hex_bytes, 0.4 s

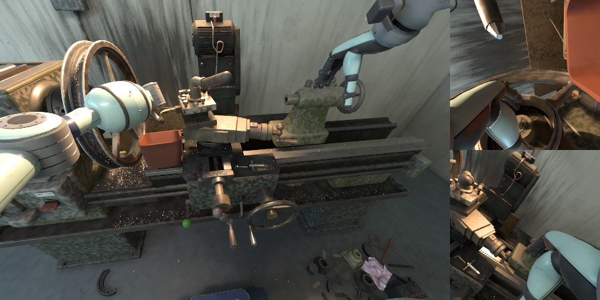R 258 168 404, 0 100 0, -13 0 99, 96, tips 15 -12 123, 21 106 124, 4 106 125, -13 107 122. L -398 337 613, -90 42 -8, 3 -12 -99, 85, tips 12 -2 126, 21 -103 125, 4 -101 127, -11 -103 123. Camera 517, 0 66 75, 100 0 0

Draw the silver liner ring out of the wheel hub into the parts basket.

8008008008008008000008008008008008008008008008008008008008677E470880080080000081C8437D68008008007FC7E07F17E77E67E7
